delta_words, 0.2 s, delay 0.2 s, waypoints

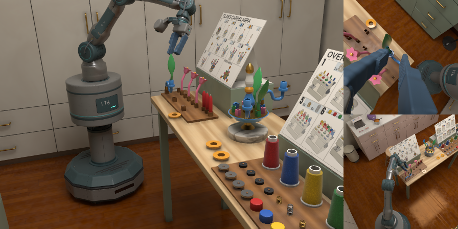R -19 339 1727, -37 82 -43, -74 1 67, 26. Base. Camera 1330, -2 36 93, 100 5 0

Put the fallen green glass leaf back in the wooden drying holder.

R right 9 up 33 near 28 tipaway 13 cw 19 tipright 16 B500500500
